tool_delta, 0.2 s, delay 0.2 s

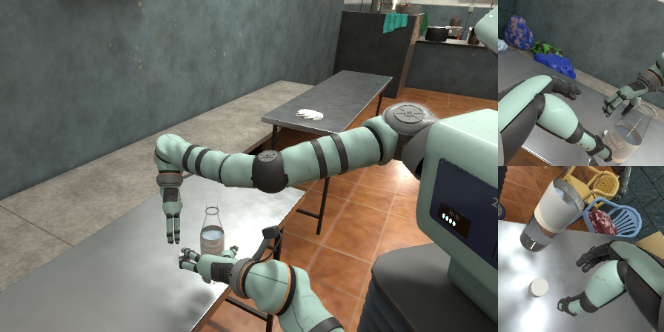R -162 544 683, 0 100 0, 10 0 -100, 54, tips 12 6 104, 20 73 105, 5 73 105. L -57 461 518, -16 41 90, 98 0 18, 81, tips 13 10 103, 18 -89 104, 3 -89 105. Camera 1390, 2 46 89, 100 -4 0

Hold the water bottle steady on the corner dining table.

R504500510500500500490t500505500i500495500m500495500 L499503514499506500498t500490503i500506502m500504500
